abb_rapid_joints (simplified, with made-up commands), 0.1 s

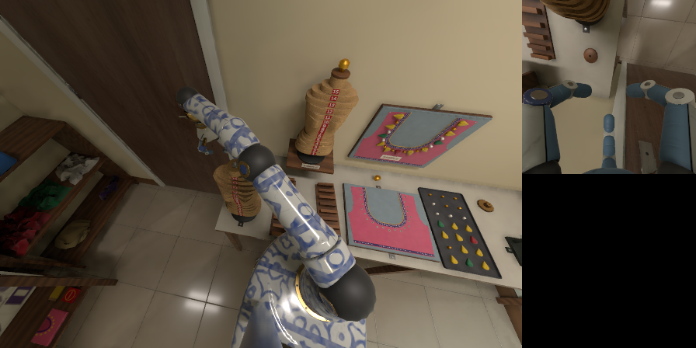R joints -53 68 24 27 -31 93 -12, 419 516 243, 9 -16 -98, 24 96 -13, 55, tips 0 -35 136, 31 18 137, -31 18 136. Torso joints 581. Base. Camera 6 175 831, 50 18 -85, 33 -94 0
MoveAbsJ [-53.2,68.1,24.4,27.3,-31.1,92.8,-12.1], v10, fine, tool0;
g_MoveTo 54.8;
Set_thumb [0.0,-35.4,136.4];
Set_index [30.6,17.8,136.7];
Set_middle [-30.6,17.8,136.4];
Set_torso [580.6];
Set_base [0.0,0.0,0.0];

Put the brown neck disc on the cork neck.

MoveAbsJ [-49.5,67.6,23.6,37.3,-29.7,84.5,-4.4], v400, fine, tool0;
g_MoveTo 54.5;
Set_index [30.8,17.5,136.0];
Set_middle [-30.8,18.1,136.5];
